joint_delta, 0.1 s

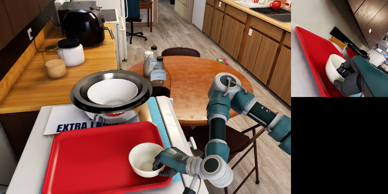R joints 118 53 -121 127 -138 105 -64, 526 -272 1033, 31 -34 -89, 61 -65 46, 0, tips 17 39 123, 24 55 125, 4 52 125, -12 54 121, -28 65 109. Torso joints 649. Camera 643 239 1677, -11 -83 -55, -99 14 -1

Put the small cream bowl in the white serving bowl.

R512500509499512504489500t501523490i496488495m501492496r500498499l500498500
